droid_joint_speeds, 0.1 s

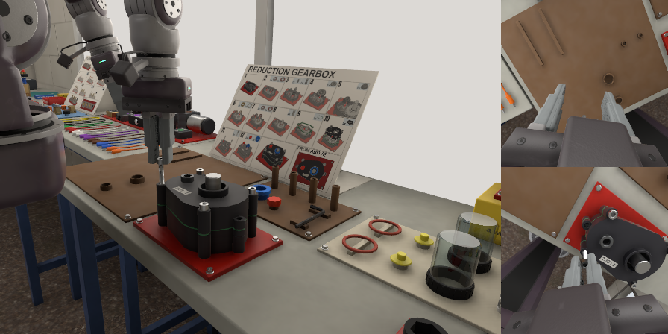R joints -19 0 30 129 1 20 -26, 287 -111 1012, 0 1 -100, 69 -72 -1, 11. L joints 9 -7 38 118 35 22 -77, 374 192 1047, 25 -17 -95, -59 -80 -1, 57. Torso joints 777. Base. Camera 13 -607 1168, 66 69 -30, 73 -69 3

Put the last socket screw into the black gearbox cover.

[-0.04, 0.07, 0.06, -0.03, -0.13, -0.07, -1.82, 0.99, 0.00, 0.00, 0.00, 0.00, 0.00, 0.00, 0.00, 0.40, 0.000, 0.000, 0.000, 0.00]
